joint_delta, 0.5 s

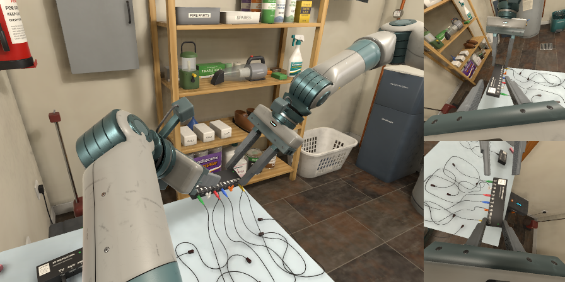R joints 103 64 -114 121 -116 48 9, 631 -293 921, 52 25 -81, 77 -56 32, 44. L joints 72 7 -62 67 101 -68 116, 686 -180 982, -11 -79 -60, -93 30 -21, 62. Torso joints 665. Camera 516 258 1293, 28 -85 -45, -95 -32 2

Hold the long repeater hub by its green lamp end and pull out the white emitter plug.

R544285511488549858841490 L538494433496439501870500
